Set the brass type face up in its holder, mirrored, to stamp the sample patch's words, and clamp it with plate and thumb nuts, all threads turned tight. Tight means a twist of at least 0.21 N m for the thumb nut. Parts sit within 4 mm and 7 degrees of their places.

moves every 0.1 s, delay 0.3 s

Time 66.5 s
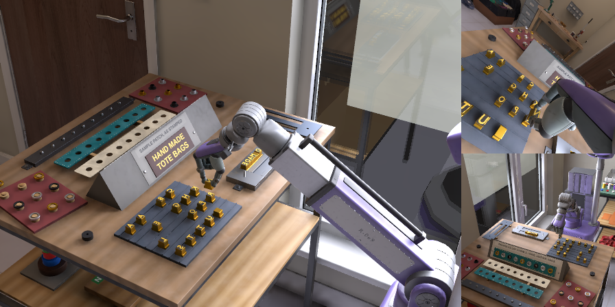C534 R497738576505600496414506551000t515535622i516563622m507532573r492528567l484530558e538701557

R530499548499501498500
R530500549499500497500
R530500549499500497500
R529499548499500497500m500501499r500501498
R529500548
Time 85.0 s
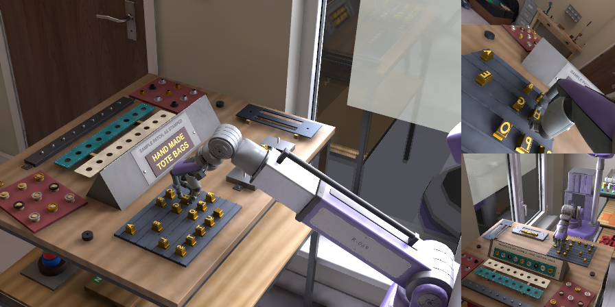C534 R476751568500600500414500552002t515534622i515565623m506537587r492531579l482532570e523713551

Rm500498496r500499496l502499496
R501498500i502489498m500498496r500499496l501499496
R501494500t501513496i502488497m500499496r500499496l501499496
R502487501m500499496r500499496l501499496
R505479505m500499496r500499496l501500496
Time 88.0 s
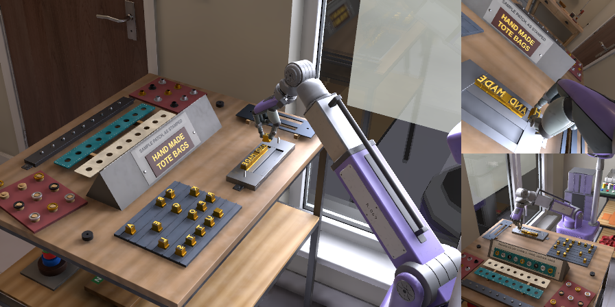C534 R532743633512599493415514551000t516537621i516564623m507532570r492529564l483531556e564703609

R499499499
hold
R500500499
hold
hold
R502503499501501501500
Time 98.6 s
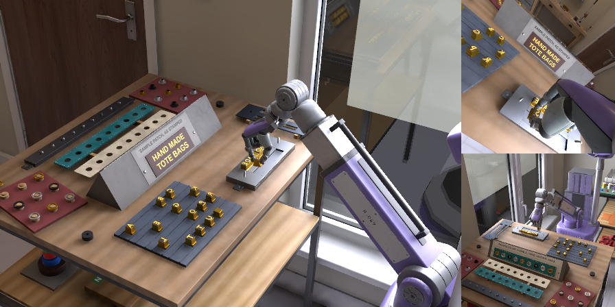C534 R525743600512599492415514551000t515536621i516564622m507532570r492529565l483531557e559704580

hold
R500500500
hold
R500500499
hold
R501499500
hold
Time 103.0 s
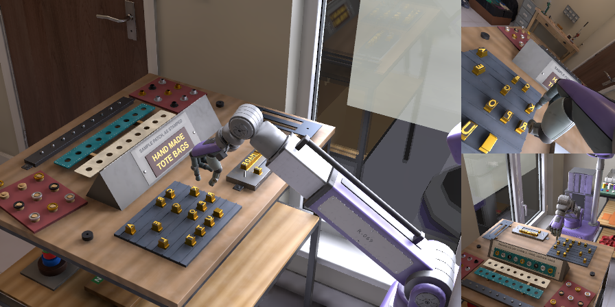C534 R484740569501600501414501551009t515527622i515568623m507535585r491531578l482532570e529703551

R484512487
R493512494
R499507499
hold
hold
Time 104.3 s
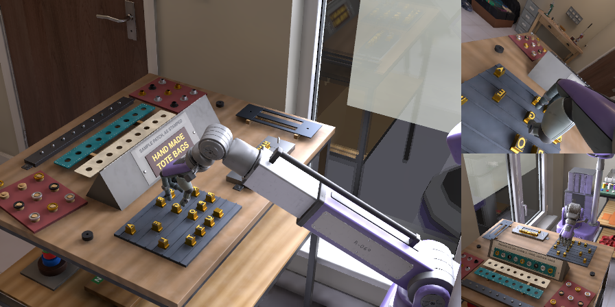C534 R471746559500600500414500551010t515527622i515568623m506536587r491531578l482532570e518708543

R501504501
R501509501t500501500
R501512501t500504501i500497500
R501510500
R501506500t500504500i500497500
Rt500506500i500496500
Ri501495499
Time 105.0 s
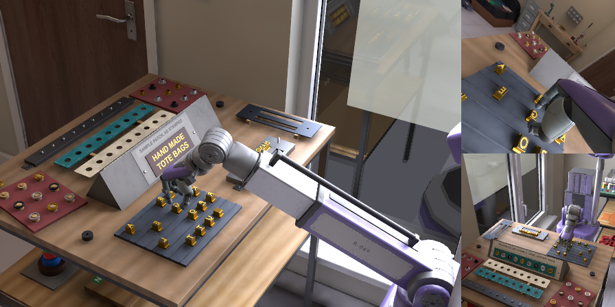C534 R471750559500600500414500551007t515529622i515567623m506536587r491531578l482532570e518712543

Rt501505500i501495499
Rt501503498
Rt501508496i501492498m500499497r500499497l500500499
Rt502513494i502487497m500498496r500499496l501499496
Rm500498496r500499496
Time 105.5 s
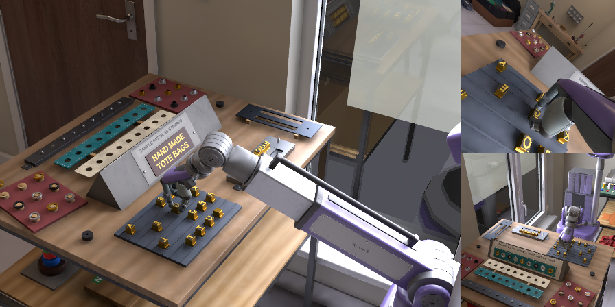C534 R471751559500600500414500551001t515533623i516563622m506536587r491531578l482532570e518712543

R501498501m500498496r500499496l502500496
R502493501m501498496r500499496l501500496
R502487501t501511496i501487497m501499496r500499496l501500496
R505480504m500499496r500499496l501499496
R509475507m500499496r500499496l500500496
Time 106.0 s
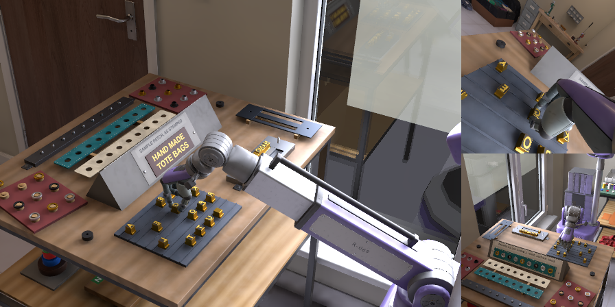C534 R471750559500600500414500551000t515535621i516563622m506533581r492530573l484531564e519712543

R515477512t502513496i502488497m500499496r500499496l500500497
R521482517499500499500m500499496r500499496l500500498
R528489523499500498500m500500496r500500496
R533494528499500497500
R537497531498500497500
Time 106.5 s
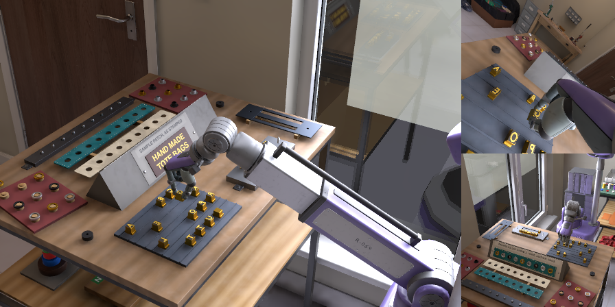C534 R477740563501600499414501551000t515534622i516562622m507532574r492528568l483531558e523703548

R539498533498500497500t501512495m500501498r500500497
R541499535498500497500
R540499534499500496500
R540500533499500496500
R540499534498500496500
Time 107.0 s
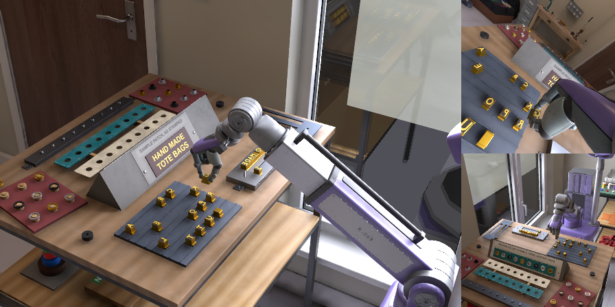C534 R494738577505600496414506551000t515534622i516562622m507532571r492528565l483531557e538701562

R541499535498500496500
R539501533499500497500
R535505529500500498500
R530508524
R518510515
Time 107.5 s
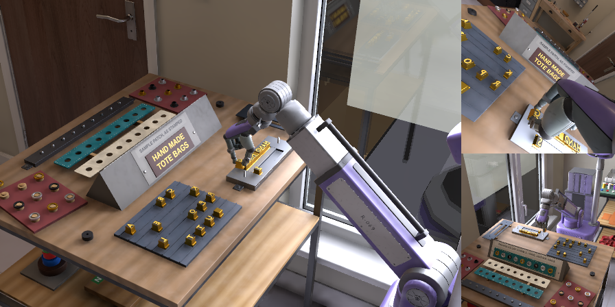C534 R518738597511599493415513551000t515534621i516562622m507533570r492528565l483531557e554700578

R508510507
R503506502
hold
hold
hold
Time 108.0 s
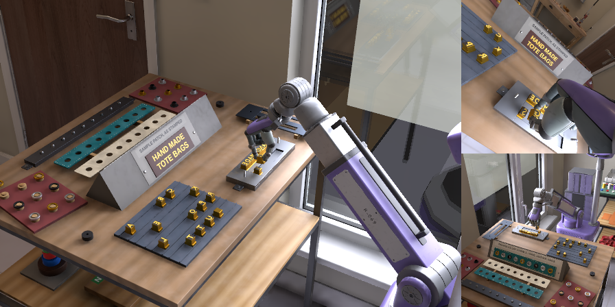C534 R527743604512599493415514550000t515534621i516562622m507533570r492528565l483531557e561705583

hold
hold
R500500500
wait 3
R501502500501501501500
R501506500
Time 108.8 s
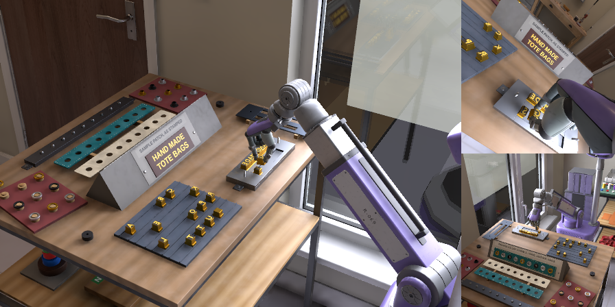C534 R527743604512599493415514551000t515534621i516562622m507533570r492528565l483531557e561705583

R500509499501501501500
R500509500
R501508500
R500506500
R499503500
R498501500
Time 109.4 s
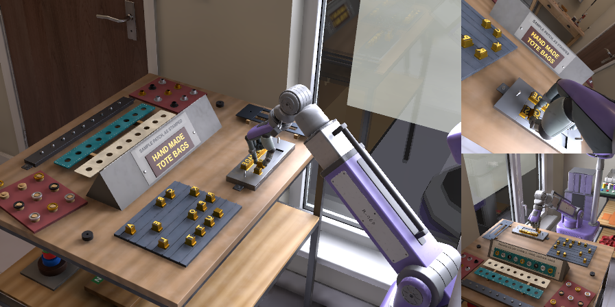C534 R527747604511599494416512552000t515534621i516562622m507533570r492528565l483531557e562709581

R500501499502500503500
R502501498504500507500
R504502497505500508500
R504503498504500508500t502512496r500501498
hold
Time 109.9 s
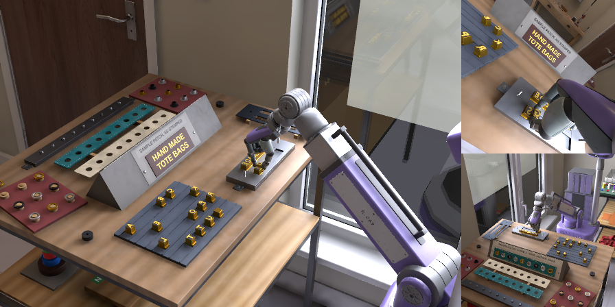C534 R526749603508600496415509552000t515534621i516562622m507533570r492528565l483531557e564712580

R501501500501500502500
R500500500
hold
Rt502508498i501490498
Rt500503499i500497499r500500499l500501500
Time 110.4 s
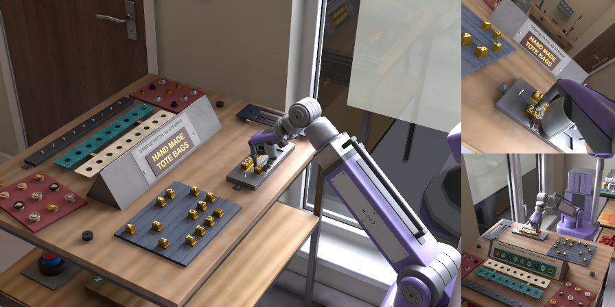C534 R527750603499600501415498552000t515534621i516562622m507533570r492529564l483531557e568715577

Rt500499500i500501500r500500501l501500500
Rr499500500l500499500
R501499500t500499500r500500499l500499500
R500494499t500498500i500501500r500500499
R499487498t501496500i500502500
R493480494t501494500i500505500m500500504r500500503l500501504
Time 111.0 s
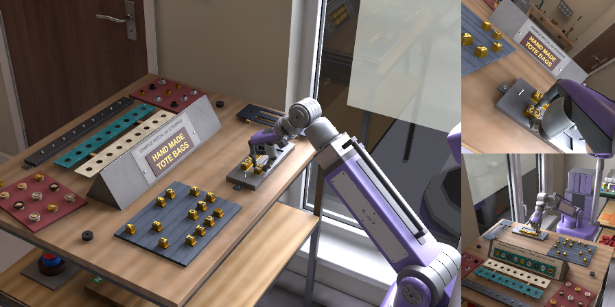C534 R527750603499600501415499552001t515533621i516565622m507533570r492529565l483530556e568715577

R485477489t500495500i499503500m500501506r500499505l500500505
R475480480m500502511r499502509l500501509
R468488474m500502507r499502507l500501506
R462494469m499503505r499501504
R459498467t500500501m499501503r500501503l500501502
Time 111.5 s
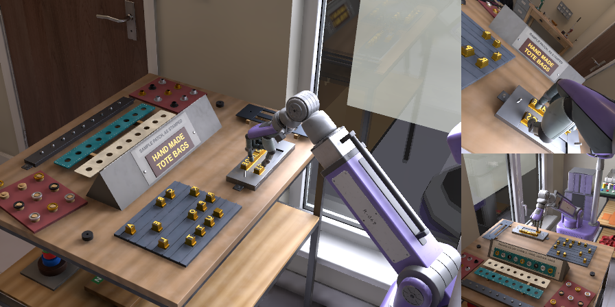C534 R520741598499600501415499552009t515527621i515568622m507534577r492529570l483530562e562706573

R459500467499499500500m500501503r500501503l500501502
R459500467r500501503l500501505
R459499467m500501502
R458499466m500500502
R459499467
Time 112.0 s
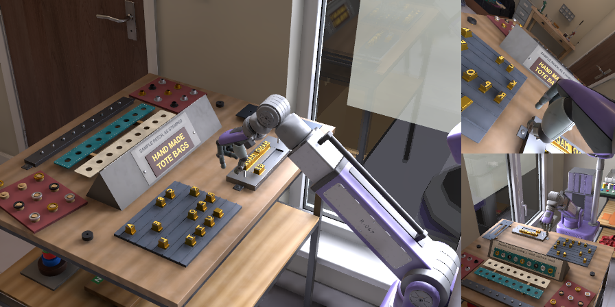C534 R501740583500600501415499552010t515527622i515568622m506536583r491531577l482532567e543704561

R459499467m500500502
R460500467499500500500l500500501
R459499467
R459499467
R460499467
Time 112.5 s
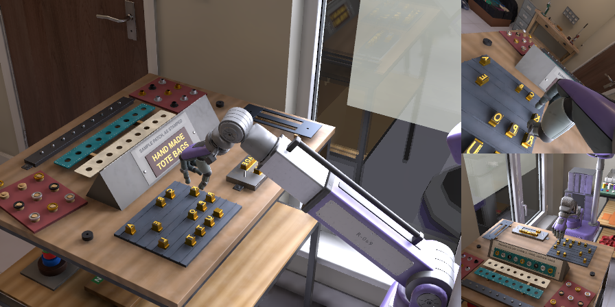C534 R478740565500600501415500552010t515527622i515568622m507536586r491531578l482532570e522703546

R460499467499499501500
R460501468
R463506471
R470510475
R483512485
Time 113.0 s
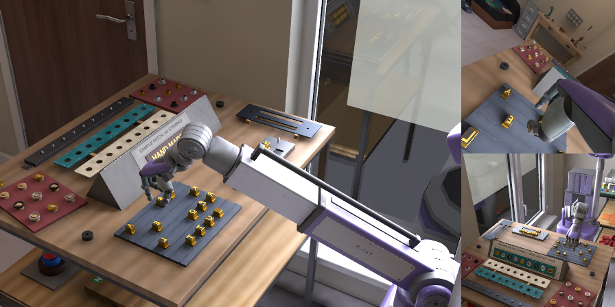C534 R455740547501600500414500551010t515527622i515568622m507536587r491531578l482532570e501702532

R494511494
R499507499
hold
hold
hold
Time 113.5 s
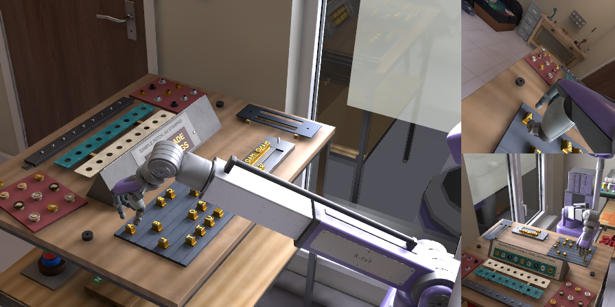C534 R444745538500600500414500551010t515527622i515568622m507536587r491531578l482532570e492706526

hold
hold
R502498501
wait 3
R501504500
R501509500t500503500i500503501
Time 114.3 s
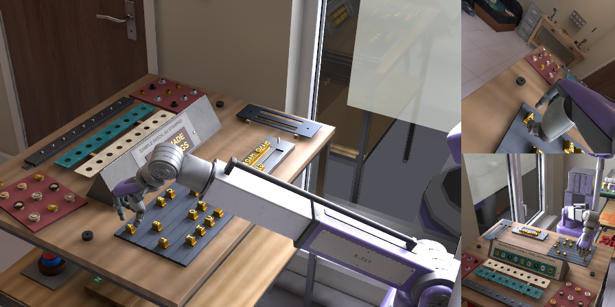C534 R444745538500600500414500551010t515527622i515568622m507536587r491531578l482532570e493706526

R501511500t500506500i500500501
R502510500i500497500
R502506500t500505499i501493499
R501502501t500505499i501494499
Rt500504500
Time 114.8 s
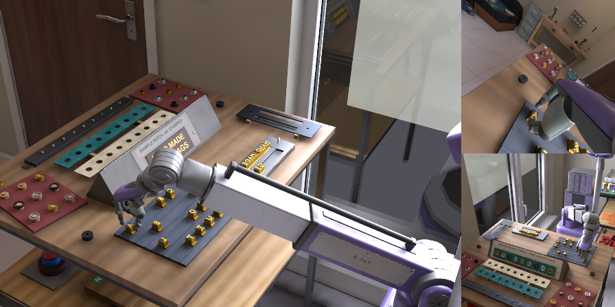C534 R444750538500600500414500551006t515532622i515569623m507536587r491531578l482532570e493710526

Rt500501499i500502500
Rt501506498i501496500m500499498r500500497l500500499
Rt501510496i501490498m500498496r500499496l501499496
Rt501511496i501488498m500498496r500499496l502499496
Rt501511496i501488497m500498496r500499496l502500496
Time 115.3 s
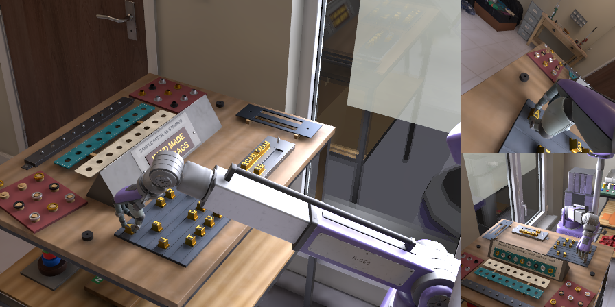C534 R444751538500600500414500551001t515535621i516565622m507536586r491531578l482532570e493711526

R501498500m500498496r500499496l502500496
R501492500t501513496i502487497m500499496r500499496l501499496
R503485501m500499496r500499496l501499496
R508477506m500499496r500499496l500499496
R514472512m500499496r500499496
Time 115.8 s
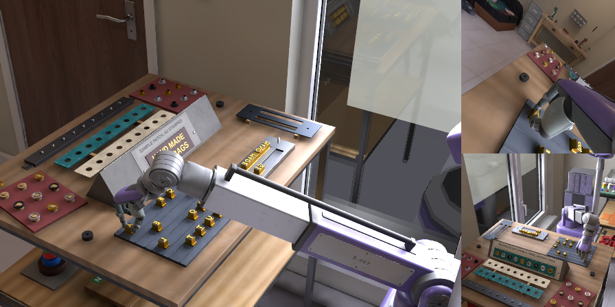C534 R444749538500600500414500551000t515536621i516564622m507533579r492529572l484531562e493710526

R524475520m500499496r500499496l500500498
R533483527500500499500m500499496r500500496l500501499
R539491533499500498500
R542496536499500498500m500500497r500500497l500501499
R544499537499500497500
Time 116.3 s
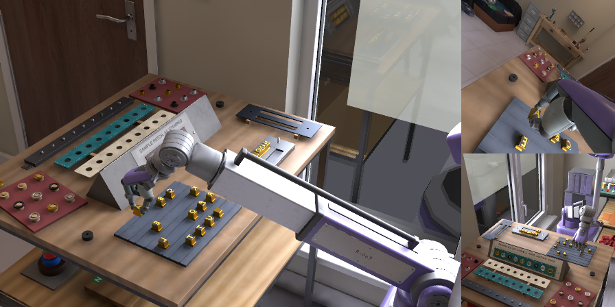C534 R456738547501600500414501551000t515536622i516564622m507532573r492528567l483530557e501701533

R544499536499500497500
R543499537499500497500m500501499r500501497
R544499537499501497500
R543499537498500497500
R543499537
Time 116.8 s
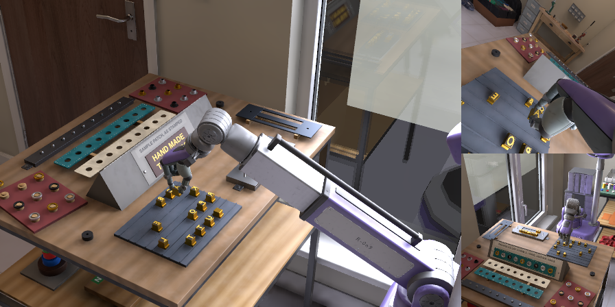C534 R477738564504600497414505551000t515536622i516564622m507532571r492528565l483531556e521700550

R543499537499500497500
R544499536499501497500
R543499536499500497500
R544499537499500497500
R543499537
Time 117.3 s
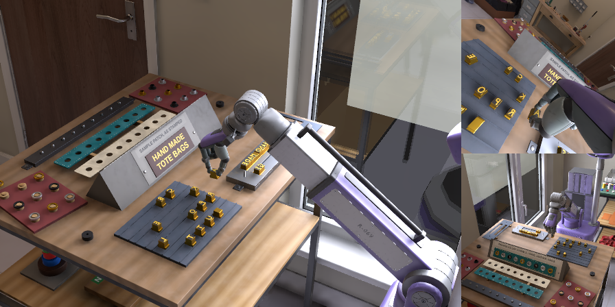C534 R500738583508599494415510551000t515536622i516564622m507533570r492529564l483531556e540700566

R542500536499500498500
R539504533
R534508529
R522510518
R511511509
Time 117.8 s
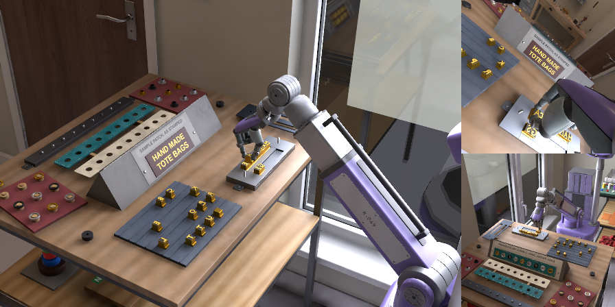C534 R523739602511599492415514550000t515536622i516564622m507533570r492529564l483531556e558701582

R504507503
hold
hold
hold
hold
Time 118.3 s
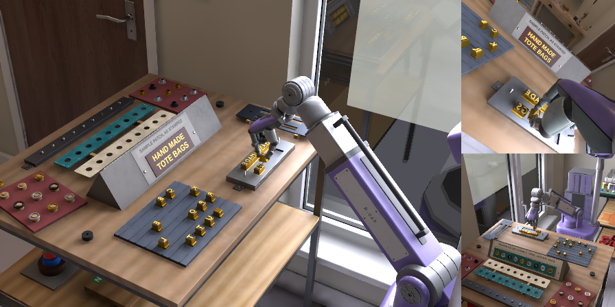C534 R529743607512599492415514551000t515536622i516564622m507533570r492529564l483531556e563704586

hold
R500500500
hold
hold
R500499500
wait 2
R502503499501501501500
R502506499
R502508499501501501500
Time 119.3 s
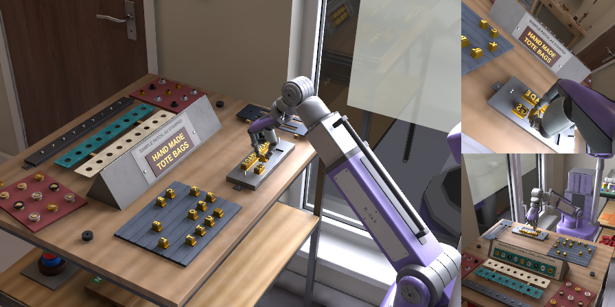C534 R529743607512599492415514551000t515536622i516564622m507533570r492529564l483531556e563704586

R501509500
R500508500
R500506500
R499503500
R499501500
